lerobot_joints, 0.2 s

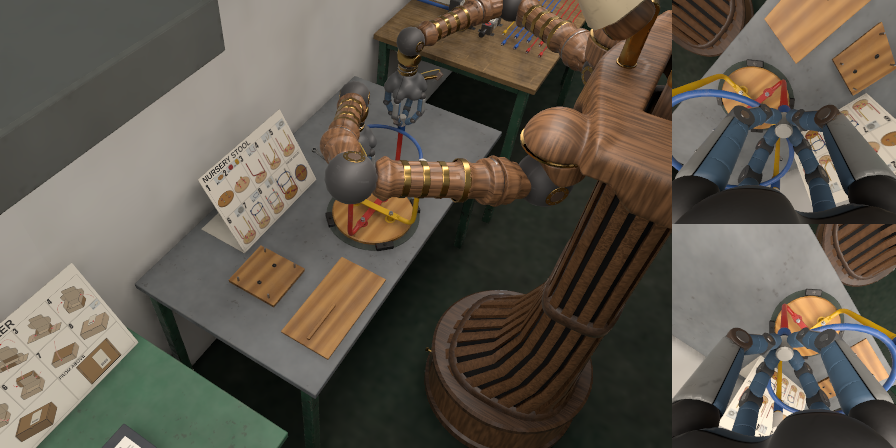R joints 41 87 -90 113 86 -91 -21, 616 -119 329, 0 0 -100, -7 100 0, 18, tips 0 -19 178, 20 0 179, 0 19 178, -18 0 179. L joints 48 101 -101 115 95 -76 -19, 616 192 327, 0 0 -100, -10 100 0, 17, tips 0 18 178, 18 0 178, 1 -19 178, -18 -1 178. Torso joints 378. Base. Camera -38 1306 1579, 35 -55 -75, -84 -54 1
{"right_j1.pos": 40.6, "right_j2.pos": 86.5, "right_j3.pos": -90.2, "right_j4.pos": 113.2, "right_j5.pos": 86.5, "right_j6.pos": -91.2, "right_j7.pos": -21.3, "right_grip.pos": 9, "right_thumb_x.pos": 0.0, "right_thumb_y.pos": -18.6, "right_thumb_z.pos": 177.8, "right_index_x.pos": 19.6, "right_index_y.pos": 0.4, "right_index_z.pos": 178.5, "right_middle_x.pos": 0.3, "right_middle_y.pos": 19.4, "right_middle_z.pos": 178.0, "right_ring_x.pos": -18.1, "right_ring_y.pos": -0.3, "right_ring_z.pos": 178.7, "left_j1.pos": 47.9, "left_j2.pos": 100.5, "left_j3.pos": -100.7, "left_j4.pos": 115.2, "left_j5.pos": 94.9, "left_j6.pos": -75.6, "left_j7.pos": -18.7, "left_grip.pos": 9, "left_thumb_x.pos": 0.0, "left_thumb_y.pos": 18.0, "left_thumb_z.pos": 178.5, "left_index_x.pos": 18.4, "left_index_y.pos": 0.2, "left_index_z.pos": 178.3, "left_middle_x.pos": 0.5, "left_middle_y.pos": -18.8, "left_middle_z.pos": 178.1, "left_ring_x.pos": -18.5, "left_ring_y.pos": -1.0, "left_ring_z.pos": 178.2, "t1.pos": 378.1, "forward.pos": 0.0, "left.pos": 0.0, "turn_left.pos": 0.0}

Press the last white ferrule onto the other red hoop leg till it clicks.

{"right_j1.pos": 40.6, "right_j2.pos": 86.5, "right_j3.pos": -90.2, "right_j4.pos": 113.1, "right_j5.pos": 86.5, "right_j6.pos": -91.2, "right_j7.pos": -21.3, "right_grip.pos": 3, "right_thumb_x.pos": 0.0, "right_thumb_y.pos": -19.6, "right_thumb_z.pos": 177.8, "right_index_x.pos": 20.6, "right_index_y.pos": 0.4, "right_index_z.pos": 178.5, "right_middle_x.pos": 0.3, "right_middle_y.pos": 20.4, "right_middle_z.pos": 178.0, "right_ring_x.pos": -19.1, "right_ring_y.pos": -0.3, "right_ring_z.pos": 178.7, "left_j1.pos": 48.0, "left_j2.pos": 100.5, "left_j3.pos": -100.7, "left_j4.pos": 115.3, "left_j5.pos": 94.9, "left_j6.pos": -75.6, "left_j7.pos": -18.7, "left_grip.pos": 6, "left_thumb_x.pos": 0.0, "left_thumb_y.pos": 19.0, "left_thumb_z.pos": 178.5, "left_index_x.pos": 19.4, "left_index_y.pos": 0.2, "left_index_z.pos": 178.3, "left_middle_x.pos": 0.5, "left_middle_y.pos": -19.8, "left_middle_z.pos": 178.1, "left_ring_x.pos": -19.5, "left_ring_y.pos": -1.0, "left_ring_z.pos": 178.2, "t1.pos": 378.1, "forward.pos": 0.0, "left.pos": 0.0, "turn_left.pos": 0.0}
